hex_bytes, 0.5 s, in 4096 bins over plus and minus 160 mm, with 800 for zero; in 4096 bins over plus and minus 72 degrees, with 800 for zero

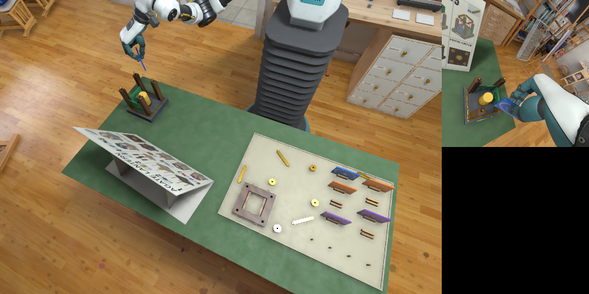R -342 570 715, -3 100 2, -92 -2 -39, 0, tips 15 40 125, 23 55 126, 6 55 126, -10 43 56, -22 42 51. Base. Camera 823, -3 88 47, 100 4 0

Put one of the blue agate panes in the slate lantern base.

85C84E8557B97E5489FFA800800800800800800800800800800800800800800800800800800
